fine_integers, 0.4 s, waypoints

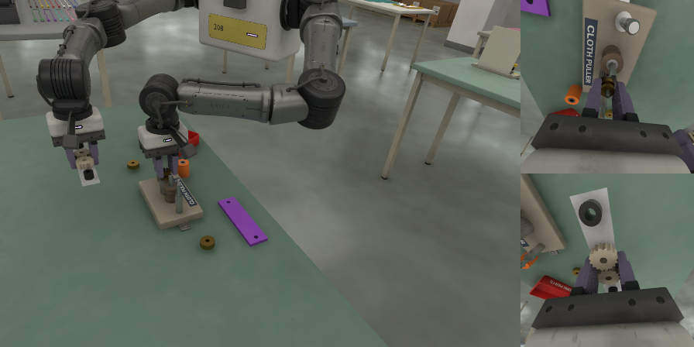R 666 -12 118, 0 -1 -100, 86 -51 0, 32. L 559 118 88, 0 0 -100, 86 -50 0, 21. Base. Camera 1062 594 539, -75 -36 -55, -48 87 9
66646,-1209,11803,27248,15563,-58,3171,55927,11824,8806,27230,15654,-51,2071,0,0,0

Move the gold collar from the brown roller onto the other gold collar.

66659,-1179,11859,27249,15564,-49,0,55929,11830,8139,27212,15651,-53,0,-5,-11,2
